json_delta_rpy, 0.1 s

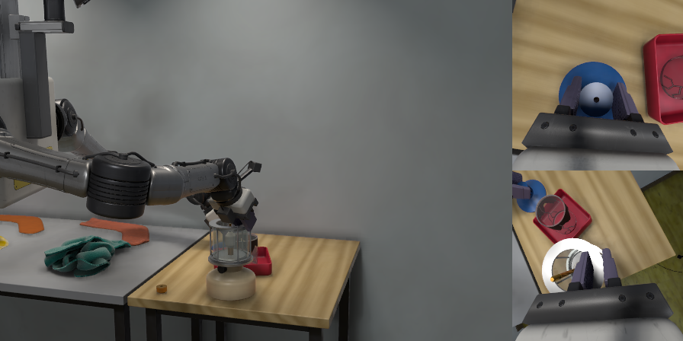R 577 61 186, 31 57 -76, 87 -49 0, 19. L 507 439 45, 62 -5 -78, -8 -100 0, 49. Base. Camera 718 -1336 562, -8 98 -18, 100 8 -1

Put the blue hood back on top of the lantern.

{"right": {"grip": 0.32}, "left": {"grip": 0.42}}
